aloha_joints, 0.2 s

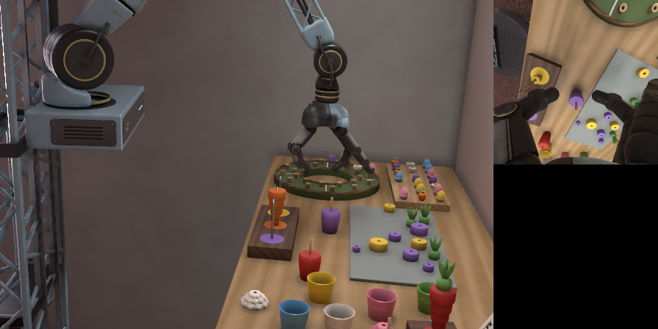R joints -25 37 -17 115 20 31 -17, 637 117 140, -1 0 -100, 98 20 -1, 57, tips 0 -41 165, 30 124 158, 0 39 167, -30 118 163. Torso joints 582. Base. Camera 416 -1494 636, 2 96 -29, 100 -1 3
[-0.432, 0.653, -0.288, 2.003, 0.343, 0.542, -0.302, 0.37, 0.000, -0.041, 0.165, 0.030, 0.124, 0.158, 0.000, 0.039, 0.167, -0.030, 0.118, 0.163, 0.582, 0.000, 0.000, 0.000]

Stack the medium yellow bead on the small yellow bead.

[-0.438, 0.759, -0.305, 1.843, 0.383, 0.598, -0.195, 0.38, 0.000, -0.042, 0.165, 0.030, 0.125, 0.157, 0.000, 0.039, 0.167, -0.030, 0.123, 0.158, 0.582, 0.000, 0.000, 0.000]
